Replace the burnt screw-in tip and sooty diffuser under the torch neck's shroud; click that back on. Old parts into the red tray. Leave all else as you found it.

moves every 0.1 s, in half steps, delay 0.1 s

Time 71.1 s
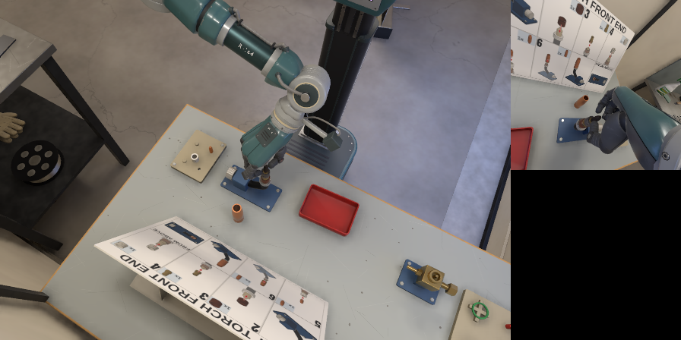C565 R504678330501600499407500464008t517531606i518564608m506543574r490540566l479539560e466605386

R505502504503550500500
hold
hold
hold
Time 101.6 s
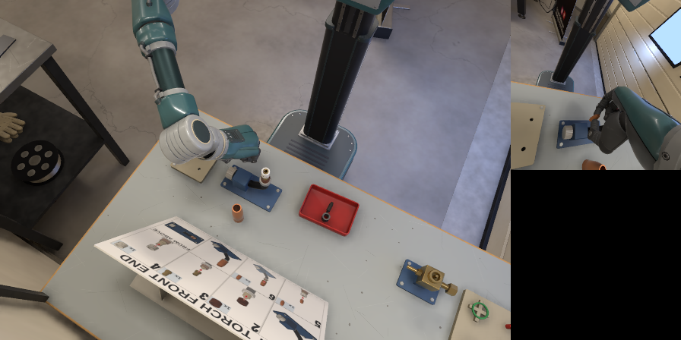C565 R493680339501600500577499564000t518534606i519554608m507544565r490542558l478541552e456615396

R572446446500446503500t500505498i501494497e593478414
R558474457498468501500t500504498m500501499e572494442
R538502474t500502499i500496498e547508463
R517512490m500500501r500500501l501500501e523512483
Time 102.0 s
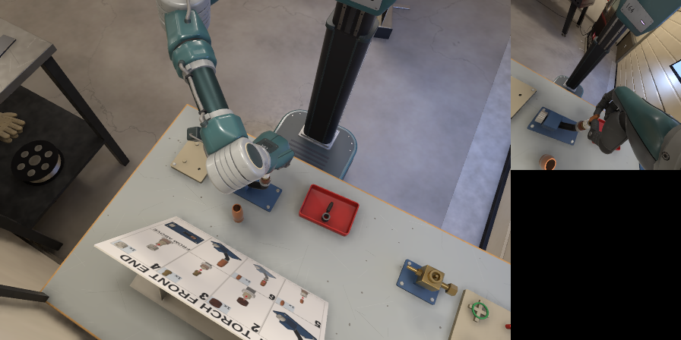C565 R505675330500600500557500582000t518534606i519554608m507545563r490542557l478541552e470613383

Re510504493
Rm500499502
Rr500500501
R503500500503500500500l500500501
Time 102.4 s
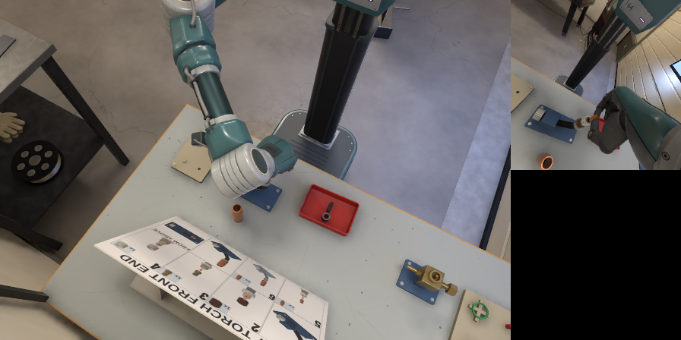C565 R506675330500600500558500582000t518534606i519554608m507544565r490542558l479541553e471613382

R503502500510500503500
R504506499517500503500
R506508501
R506508501
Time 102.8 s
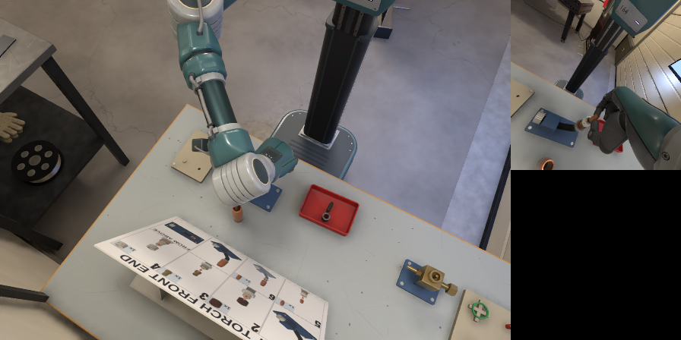C565 R506676329500600508558494582000t518534606i519554608m507544565r490542559l478541553e475615379

R504506502
R505504504
R504504502
hold
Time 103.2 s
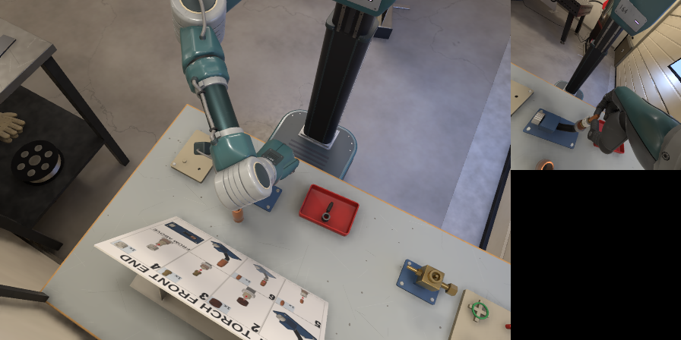C565 R506677330499600508558494582000t518534606i519554608m507544565r490542559l478541553e475616379

R503502500
R501502502
hold
hold
R501500502493512500500t499503498i501494496
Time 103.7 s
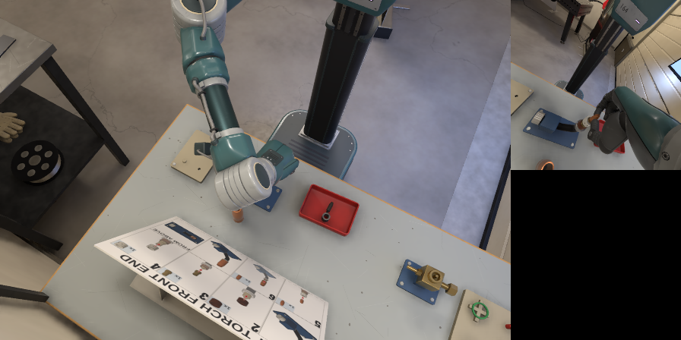C565 R506678330499600508558494582000t518534606i519554608m507544565r490542559l478541553e475616379

R501500502486526501500t500504498m500500499r500500499l500500499
R500498500487540500500t500505498i502493496m500501498r500501498l500500498e454490532
R500498497493554500500i502492495
R500500497498576501500t501506497i502491495l500501499
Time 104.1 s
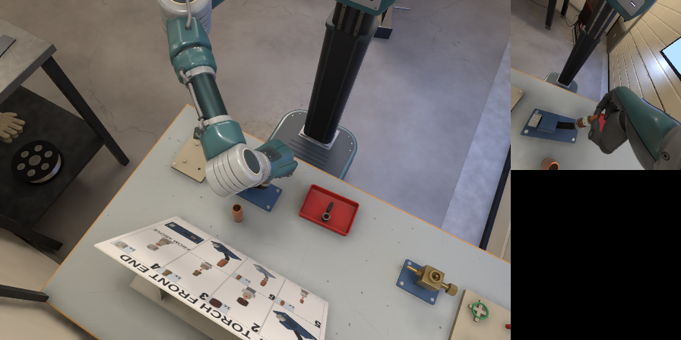C565 R506678329500600500577500564000t517535606i520554608m507545564r490543557l478541552e467615385

R498500497500594500500m500500499r500500499l500501499e434500559
R496498498500602500500i500492495
R496498501500606500500e432484576
R496500501500606500500
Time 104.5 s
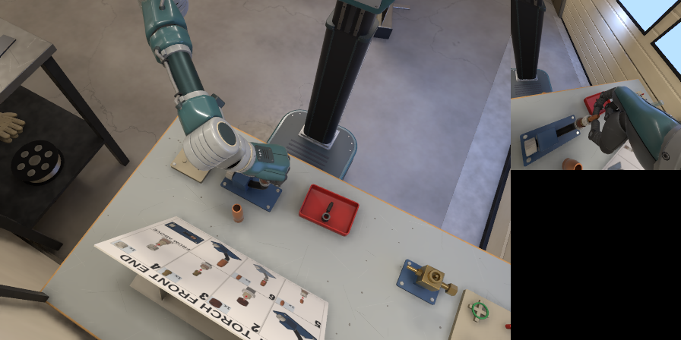C565 R505678328499600501600501499000t516535606i521554608m507545563r490543556l478542551e453613399

R496500501500604500500
R497500502500594500500e470444547
R498500504497582500500
R498500504498572501500e507408510
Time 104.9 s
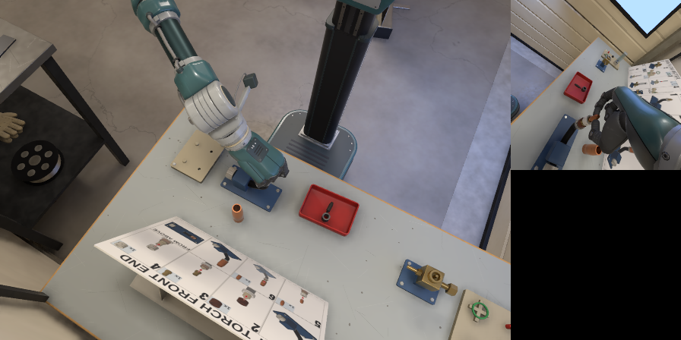C565 R504678328499600500578501437000t516535606i521554608m507545563r490543556l478542551e447603408

R499502506500560500500
R501502504501548502500e535408484
R499502506501544502500e537430480
R500502507501542502500t503506497e518466491
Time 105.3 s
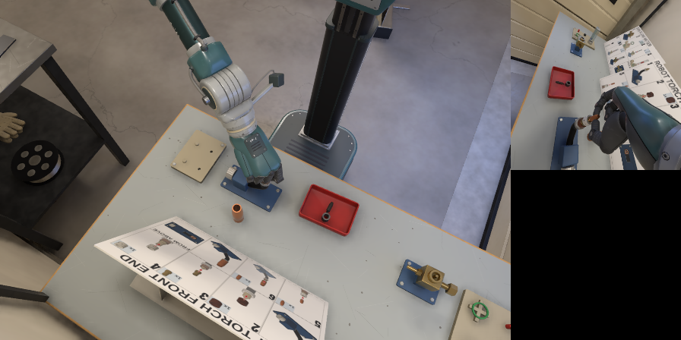C565 R503678328500600500550501413000t516535606i521554608m507545563r490543556l478542551e453585406

R500502507500546500500e488520507
R500502507500562500500e465570516
R500500507498578501500e470582507
R500500507498590501500
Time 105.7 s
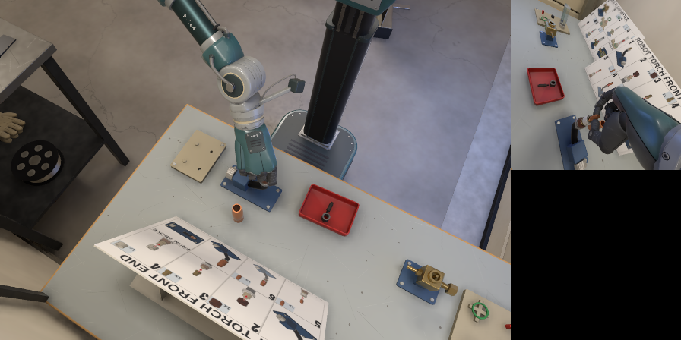C565 R503678329500600501510501400000t518535606i521555608m507545563r490543556l478542551e448594408

R502500506500598503500
R503500508501604502500e540518440
R505500506501604502500e552516432
R505500506501604502500e560514430
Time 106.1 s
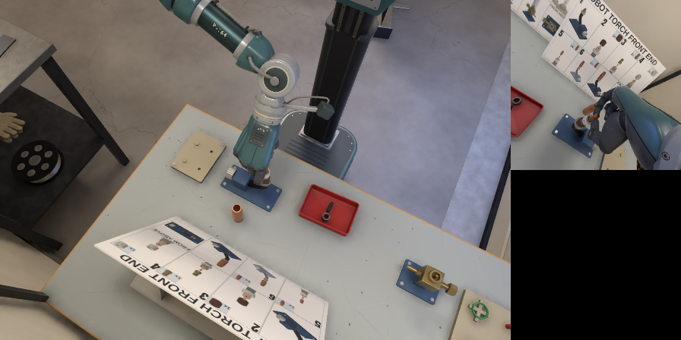C565 R503678330501600500442501419000t518535606i521554608m507545563r490543556l478542551e455599398

R505500506501604502500e564512432
R506500505501606502500e570512436
R508500504501604502500
R508500504501576502500
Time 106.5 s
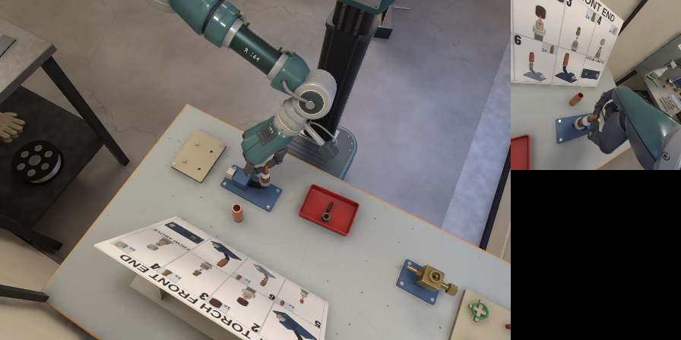C565 R504678331500600499402500480000t518535606i521554608m507545563r490543556l478542551e468602385

R504500502501536502500
hold
hold
R503500498503496500500t502504498i500494497
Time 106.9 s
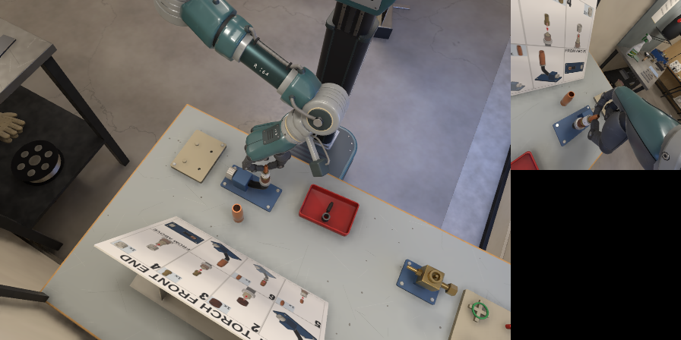C565 R504678331500600500400500495000t518534606i521554608m507545563r490543556l478542551e470604383

R504500495503494500500t501501499i500499499
R504500495500490500500t500499500i500501500
R504500495500482500500t500498500i500502500
R502500496500450500500t500497500i500502500
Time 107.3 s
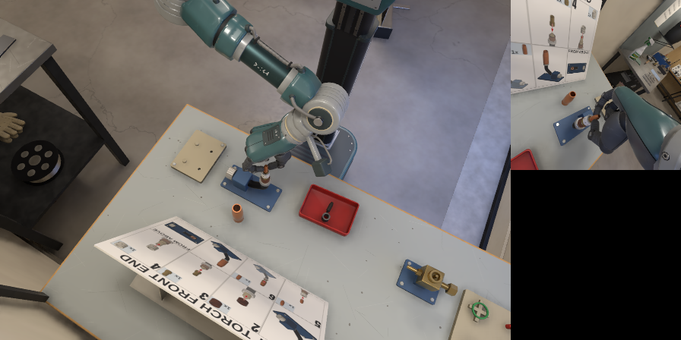C565 R504678331500600500401500487002t517533606i521556608m507545563r490543556l478542551e469604384

R500500497500414500500t500497500i500502500e453472540
R500498500499394498500t500495500i499507500m500499503r500499502l500499501
R501496502499388498500t500497500i498506500m500499507r500498504l501498505e433474567
R503498500500388500500t500499500i498505500m500498507r500499503l500499503
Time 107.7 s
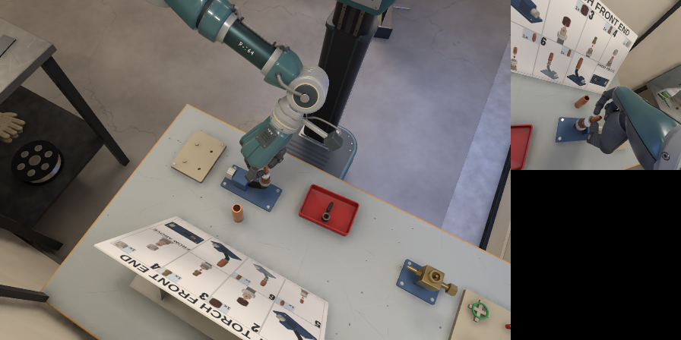C565 R504678330500600501431500427009t517528606i520561608m507544566r490542558l478541552e459599394

R503498498500388500500t500502500m499500506r500499506l501498506e442482573
R505500496499392498500i499501500m499500505
R506500498499398498500r500499505e466480552
R506500501499416498500l500500502
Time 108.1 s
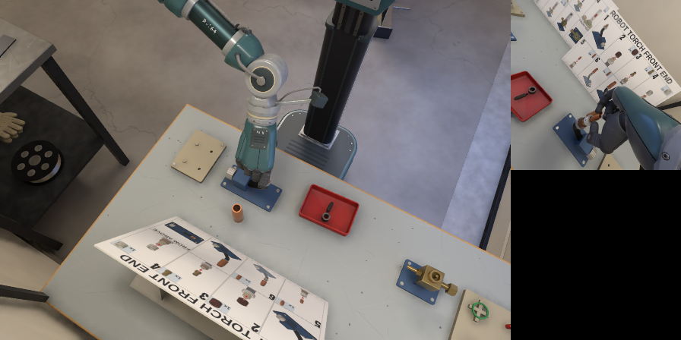C565 R504678330499600501501501400008t517530606i518563608m506543573r490541564l479539558e449595406

R504498499499436498500r500500502e504462509
R504500499500448497500m500500501
R503496498500452500500
R504498499500454500500e497504502
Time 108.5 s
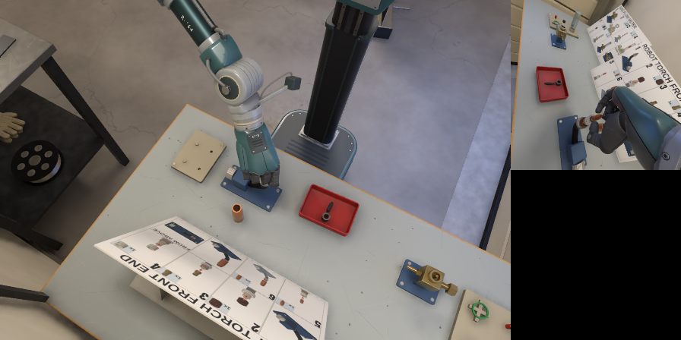C565 R504678329499600501541501409008t517530606i518564608m506543574r490541566l478539559e451588407

R504498499499452498500e478552511
R504500502499450498500e465588521
R504498502500448500500e472602516
R504498502500446500500e485598506
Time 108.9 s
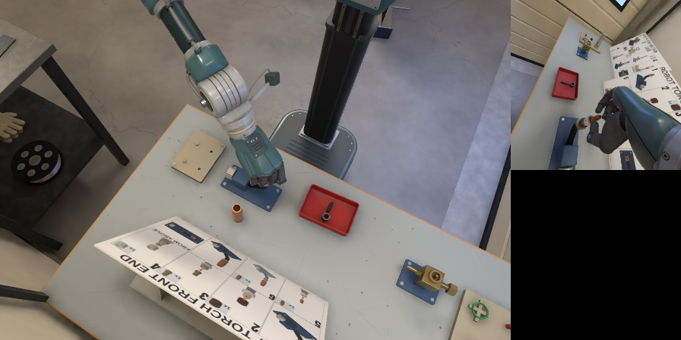C565 R504678329500600500570501428008t517530606i518564608m506543574r490541566l478539559e446602410

R506498501500430500500e501598492
R506500501500412500500
R506500501500400500500
R506498501499392498500
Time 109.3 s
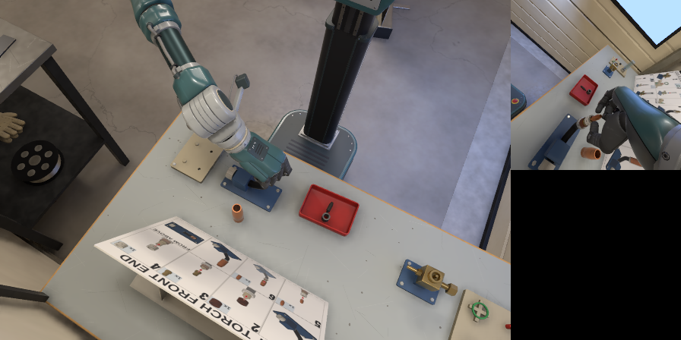C565 R504678329499600501598501478008t517530606i518564608m506543574r490541566l478539559e449618404

R507500502499388498500e566516421
R507500502500388500500
R505498504500388503500e582484419
R504500505500390503500
